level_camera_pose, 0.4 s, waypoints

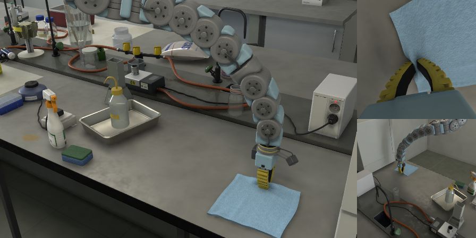R 252 818 1049, 0 100 0, -49 0 -87, 4. Base. Camera 1727, -1 48 88, 100 3 0
R563704512500600500451500413004 B500500500

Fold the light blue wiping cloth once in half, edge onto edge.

R563703512509598516452519414006
